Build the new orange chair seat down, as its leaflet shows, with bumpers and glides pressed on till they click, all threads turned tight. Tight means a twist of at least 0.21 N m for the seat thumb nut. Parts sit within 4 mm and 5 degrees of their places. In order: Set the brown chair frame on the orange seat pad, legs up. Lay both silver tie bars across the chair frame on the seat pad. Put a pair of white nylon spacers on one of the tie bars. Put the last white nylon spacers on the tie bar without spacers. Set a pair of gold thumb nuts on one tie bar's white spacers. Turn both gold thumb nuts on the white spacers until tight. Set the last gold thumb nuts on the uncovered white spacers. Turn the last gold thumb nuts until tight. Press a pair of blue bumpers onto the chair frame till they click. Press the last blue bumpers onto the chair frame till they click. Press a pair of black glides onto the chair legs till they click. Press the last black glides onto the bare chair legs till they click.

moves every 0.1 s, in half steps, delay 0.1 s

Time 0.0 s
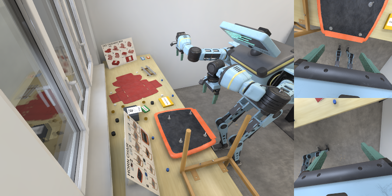C539 R570681632500600500480500598110e586641558 L586667451500600500481500598110e631625389

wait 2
R501498501
R504496502501498499500
R507494505504496496500
R508492506506496495500
R511490506506496495500
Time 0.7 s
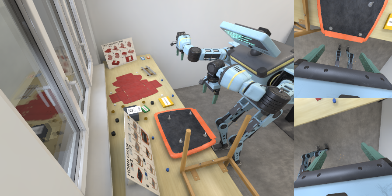C539 R571681632502600501478499598110e586641558 L586667451500600500481500598110e631625389

R515488508506494492500
R516486510508492491500e500512497
R519482510509492489500e499516501
R521480511511490488500
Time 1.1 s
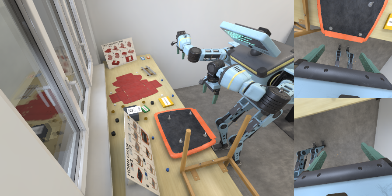C539 R574678634507600507474495596110e586642558 L586667451500600500481500598110e631625389

R523476511512488487500
R525470510512488487500e500512497
R526470509512488484500e500518497
R526466509513488481500e500516497
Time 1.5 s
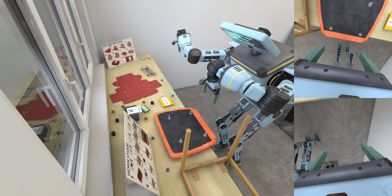C539 R579672636515598516465490593110e585645557 L586667451500600500481500598110e631625389

R528462507514488480500e500516494
R528458505516486478500e500518494
R528454502514486477500e502522493
R530450498514486474500e502522493
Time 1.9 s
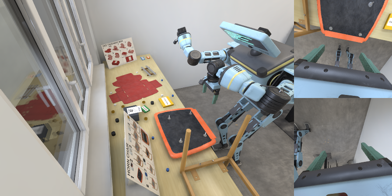C539 R585664638527592528454486588110e586649556 L586667451500600500481500598110e631626389

R530446495516486473500e502522493
R528442489515486471500e502524493
R528438483513486470500e502522496
R528438478513488467500e503526492
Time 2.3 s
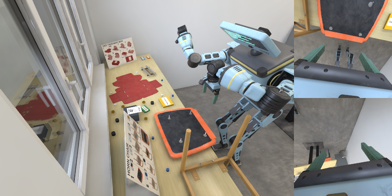C539 R591652637540581542442487581110e586653554 L586667451500600500481500598110e631625389

R526436472513490467500e505528490
R522434465512490465500e505528493
R523434456512490465500e506530492
R520434447511492464500e506532489
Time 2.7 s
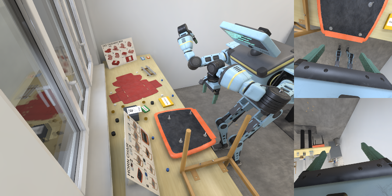C539 R597638631554565554433495574110e587659553 L586667451500600500481500598110e631625389

R521436439511494464500e508532491
R517440432509496462500e509534489
R516442422509498462500e509534489
R515448415509498462500e512538489
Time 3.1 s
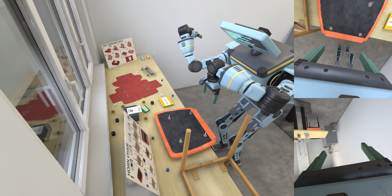C539 R601624618566543562429508570110e588665550 L586667451499600500481500598110e631625389

R516452406508500464500e513538488
R518460399508502464500e515538490
R517470392508504466500e516540491
R517474389510506469500e516536491
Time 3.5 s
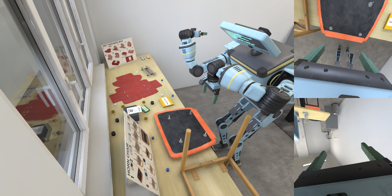C539 R605614597574520565432522570110e591674547 L586667451500600500481500598110e631625389

R501460408528498478500e510528499
R479436431553484488500e503516513
R463422437568476493500e499508520
R456424426573472495500e500506521
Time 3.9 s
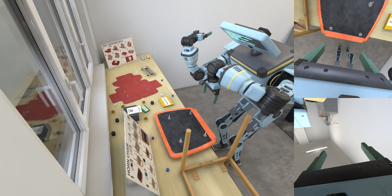C539 R605604577572492569433517572110e594680547 L586667451500600500481500598110e631626389

R452432409576470492500e500510524
R456434392579480486500e498508537
R460442373581496479500e495504555
R458458359582506475500e496500565
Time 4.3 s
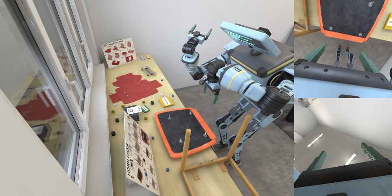C539 R596589558557450565420483557110e593681553 L586667451500600500481500598110e631626389

R450484350582512473500e499502568
R436516343584516468500e501500571
R425550342584518468500e504498574
R414586349584520466500e507496574
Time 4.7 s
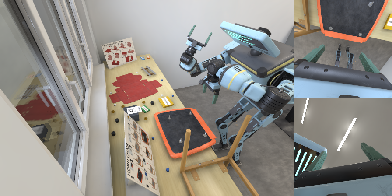C539 R585585525546413517418467547110e593681566 L586667451500600500481500598110e631625389

R412614364583522467500e510496574
R450596389571520475500e509498556
R507548411553516488500e508500533
R543516425543512497500e506500519
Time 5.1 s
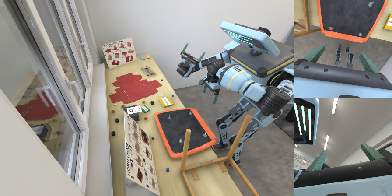C539 R570605495523412459416460537110e594681580 L586667451500600500481500598110e631626389

R552512435540514500500e505502517
R550516445537516499500e505504517
R545518455535520501500e506502516
R542516463531522502500e506500516
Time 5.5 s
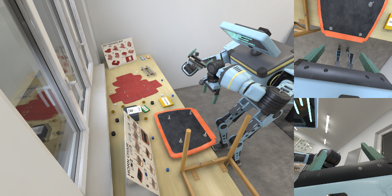C539 R580609480516428433419451532110e595682583 L586667451500600500481500598110e631626389

R540516473528524502500e505500514
R534518481525524502500
R529516490520526501500
R527514500517528501500
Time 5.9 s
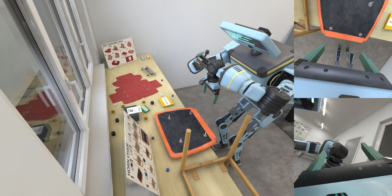C539 R588613474504444417425443535110e597682586 L586667451500600500481500598110e631626389

R524512509516530500500e506502513
R516510515513530497500e503496516
R487524503518520478500e496482514
R456546486525508456500
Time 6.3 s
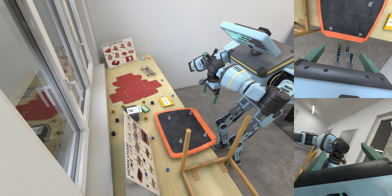C539 R593616475484454413434439544110e598683589 L586667451500600500481500598110e631625389

R443562478530502447500
R446572484532504445500
R452574494532506445500e488456513
R460576503533508447500
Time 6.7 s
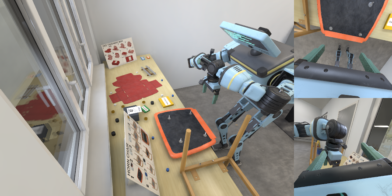C539 R582628472469483407417458536110e595674592 L586667451500600500481500598110e631625389

R467576511534510448500
R472574520534510448500
R478572527534510451500e496452517
R489566533533512452500e498450515
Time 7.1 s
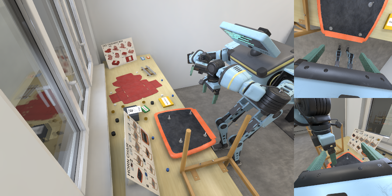C539 R575645474463520409407485535110e594665595 L586667451500600500481500598110e631626389

R496562541533512452500e500454516
R503558546533512455500e501458513
R508552549533512455500e501460510
R517542552531512457500e503462516
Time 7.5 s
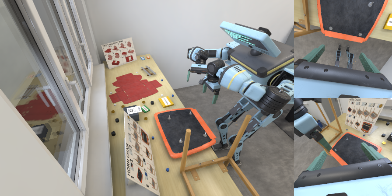C539 R573659482468554422410508542110e594655598 L586667451500600500481500598110e631626389

R522532555530510458500e505462514
R526530557528510459500e506464513
R529520557528510462500e506464510
R533512556528508462500e506466510
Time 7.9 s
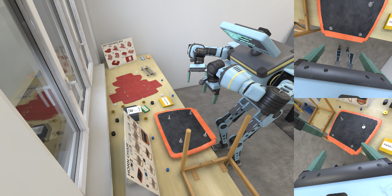C539 R578667494484577439419525553110e595647602 L586667451500600500481500598110e631626389

R535506555525508462500e508468512
R532496549523510469500e507468507
R523482535521512479500e503460497
R516474524519514488500e502454493
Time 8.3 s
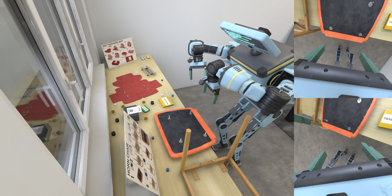C539 R585668506502589455431534564110e596640604 L586667451500600500481500598110e631625389

R512474519519514494500e503450492 Le501500499
R509472519517516495500e505452490
R510472520517516495500e509450495
R510472520516516497500e510452494
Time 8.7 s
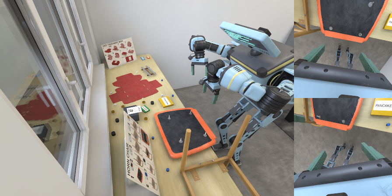C539 R588663511504595468441528576110e597630603 L586667451500600500481500598110e631625389

R509474519516516497500e510456494
R509474519514516495500e511462498
R509474519513516497500e513462497
R509476519513516499500e513466497
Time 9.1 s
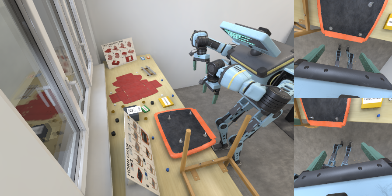C539 R590657516503598479452520585110e600620602 L586667451500600500481500598110e631625389

R509476519511514501500e513468497
R509478516510514499500e514468498
R509478516510514499500e513470497
R508480515510512499500e512474495
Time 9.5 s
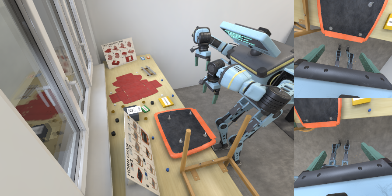C539 R592652520502599487462513592110e603613602 L586667451500600500481500598110e631625389

R508482515510512499500e512476495
R508482515508512501500e513478499
R506484513507510502500e513480499
R506486510506508500500e510484499
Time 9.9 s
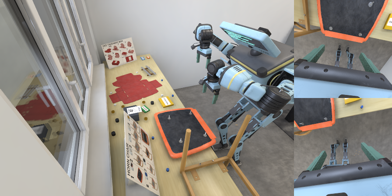C539 R593647523501600494471506596110e606608601 L586667451500600500481500598110e631625389

R505488509504508499500e509486498
R504488507504508499500e510484499
R504490507504506502500
R505492506504504502500
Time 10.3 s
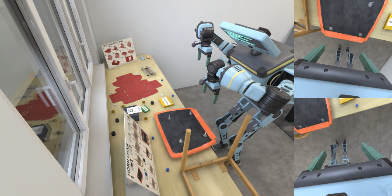C539 R594645525501600498477502597110e608604601 L586667451500600500481500598110e631625389

R504494504503504500500
R500496503
hold
R500500500
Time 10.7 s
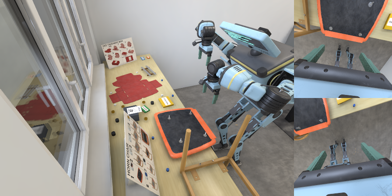C539 R595643526500600500480500598110e609603601 L586667451500600500481500598110e631625389

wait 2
R500498500
R501488501e487510498 L500488500e496512501
R503472500501500501500e473518494 L500468500500500503500e493516504
R501456501e469514490 L500452500e494504508
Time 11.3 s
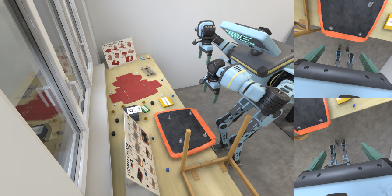C539 R595641526500600500480500598110e608604601 L586665451499600500481500598110e630626389

R501446501500502503500e475502487 L500446500e496490511
R501446501e485492486 L501446501e501478513
R500460500500500500500e492488488 L503460500e504478510
R500470500e494492490 L500470500e505482509
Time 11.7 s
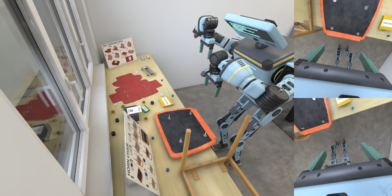C539 R596629526498600499481500598110e603604598 L587653451498600500481500598110e630624391

R499476499501500499500e492498488 L499476499e506486510
R496490498502500496500e494506490 L497494500500500497500e509492510
R494504500e493514493 L497506500e504502507
hold
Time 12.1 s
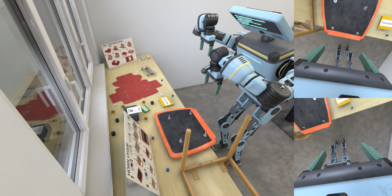C539 R595625526500600500481500598110e601603596 L586649451499600500480500598110e631621393

L500506500
R501492499
L503496500
hold
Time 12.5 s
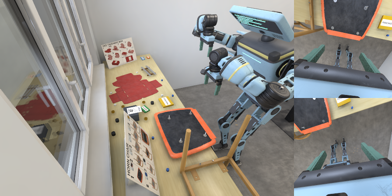C539 R595626526500600500480500598110e601605596 L586650451500600500480500598110e631622393

L501500501
L502500506504498499500
L506502513506498498500e503494497
L509502516507496496500e504490496
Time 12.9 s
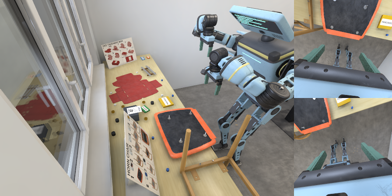C539 R595626526500600500480500598110e601605596 L587650452500600502480498598110e631622393

L513502521510496496500e504490496
L517504525513494494500e505492493
L521502530516492491500e506490492
L522502534518490490500e508490491
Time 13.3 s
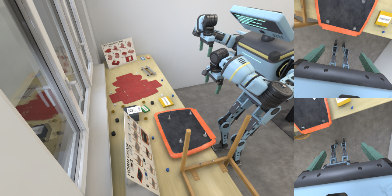C539 R595626526500600500480500598110e601605596 L590651457504599510476491597110e632620392

L526500538519486488500e510484491
L530500540522484486500e512488487
L533496543525482483500e512486487
L535496546525478477500e512486487
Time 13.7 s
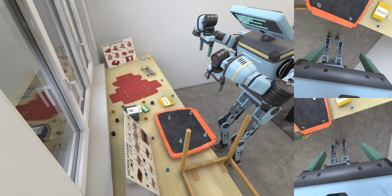C539 R595626526500600500480500598110e601605596 L595651464510597524466481592110e634617390

L537488548527474476500e513480488
L537484548529470472500e516482485
L535480549528466468500e516482485
L531476547529462464500e516482485
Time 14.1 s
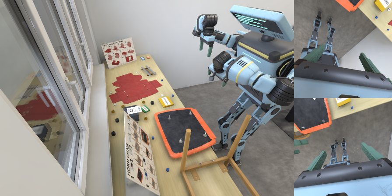C539 R595626526500600500480500598110e601605596 L604649476521585548441471576110e637613388

L525470547528458459500e518482484
L517464544530454455500e521480484
L506460540530448452500e522482483
L494454535529444448500e524482482
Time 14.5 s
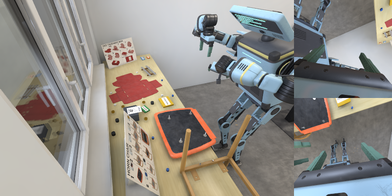C539 R595626526500600500480500598110e601605596 L608642486525564573413482546110e641609385

L475448530529438445500e522480486
L456440526530434444500e523476487
L438434515533432441500e522478489
L422428502535430440500e520480490
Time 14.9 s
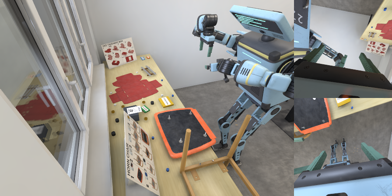C539 R595626526500600500480500598110e601605596 L602630492506538592401517499110e646604381

L409426490536428441500e519482491
L401424475539428441500e520476493
L400432460541428440500e519476494
Re500500500 L403444444543428440500e520476496
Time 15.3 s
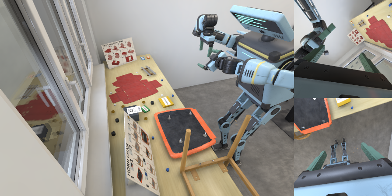C539 R595626526500600500480500598110e601605596 L582615488467517593431563464110e650599380

L408454429545428442500
L416470417545430442500
L428480406548430442500e520478498
L441494400548430442500e521474500
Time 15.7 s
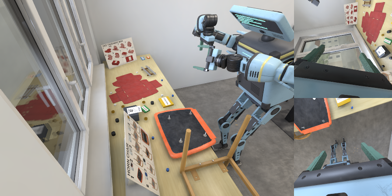C539 R595626526500600500480500598110e601605596 L562606472429513569488595470110e654594379

L457506397547430445500e521478497
L475516396546430446500
L492526397543432449500
L508536400541434450500e520484498
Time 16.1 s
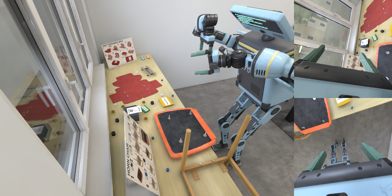C539 R595626526500600500480500598110e601605596 L555608449410529533535593512110e659589378

L523538405540434454500e523478501
L538540413535434455500e520480501
L550536421534436457500e518484500
L557536426531438459500e518486500
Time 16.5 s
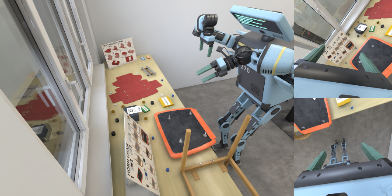C539 R595626526500600500480500598110e601605596 L561617429417555501546568558110e664586378

L564534430528440459500e519490497
L568528435525444462500e517494495
L570522441524446463500e519496494
L570520446524450463500
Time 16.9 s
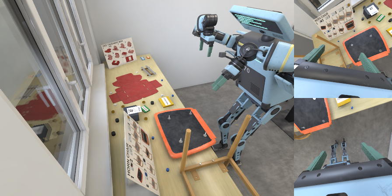C539 R595626526500600500480500598110e601605596 L575624414440579484529540587110e669584376

L568514453523454466500
L566508460522460467500
L562506467520464469500
L557502474519470473500
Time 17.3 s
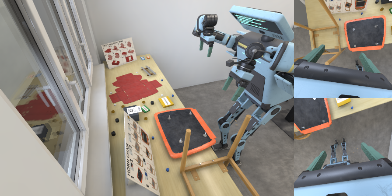C539 R595626526500600500480500598110e601605596 L591627405468593484505519598110e673585374

L552498478517474474500
L546496483516478475500
L540496488514482480500
L535496491512486484500
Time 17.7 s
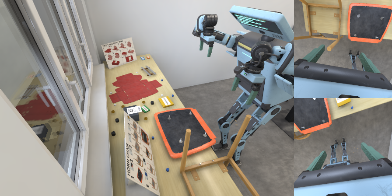C539 R595626526500600500480500598110e601605596 L602627401489599492489506599110e676587372

L529496490509490486500
L523496493508492488500
L516496497506494492500
L507498499503496495500
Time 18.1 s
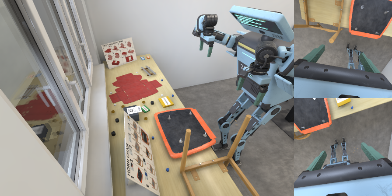C539 R595626526500600500480500598110e601605596 L608626399499600499481500598110e678589370

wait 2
L500500500
hold
L501500501
L502500520
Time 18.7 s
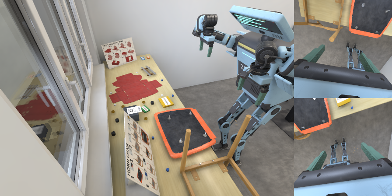C539 R595626526500600500480500598110e601605596 L609626399500600500480500598110e678589370

L501500547e484502503
L502500575e474492513
L503500597
L502500608e459482529
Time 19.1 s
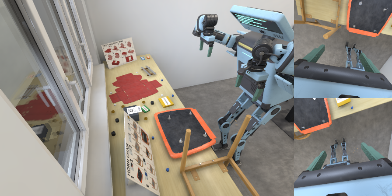C539 R595626526500600500480500598110e601605596 L609626408500600500480500598110e675588372

L503500612501500501500e454484533
L503500609e456474541
L504498601
L502498581
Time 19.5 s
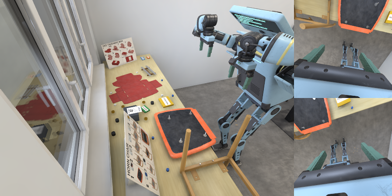C539 R595626526500600500480500598110e601605596 L609626432500600500480500598110e665583380

L501500555
L501500528
hold
hold
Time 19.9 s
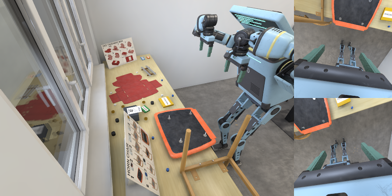C539 R595626526500600500480500598110e601605596 L610626445500600500480500598110e659579386

hold
hold
Re507486505
Re518466514
